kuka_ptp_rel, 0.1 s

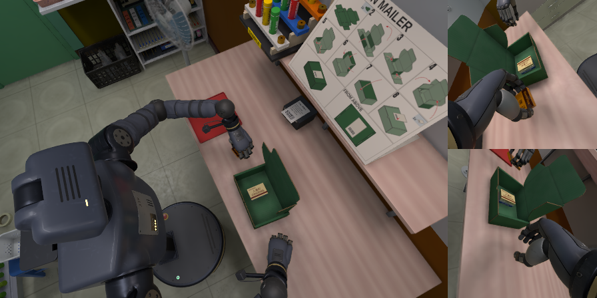R joints 17 50 -22 119 65 -66 -28, 470 -210 968, 18 -2 -98, 47 88 7, 29, tips 14 25 125, 21 69 125, 4 69 126, -13 70 122, -27 73 109. L joints 28 45 -27 107 78 -80 -41, 470 201 962, 0 0 -100, -26 97 0, 46, tips 15 -11 125, 21 -71 126, 4 -72 125, -12 -71 121, -27 -67 109. Torso joints 778. Base. Camera 353 -186 1926, 6 40 -91, 95 -31 -7

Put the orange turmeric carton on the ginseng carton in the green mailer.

R: GRIP(29.7)
L: PTP_REL {A1 2.22, A2 -3.51, A3 -2.88, A4 -0.33, A5 -2.27, A6 -0.75, A7 1.77}
L: GRIP(30.7)
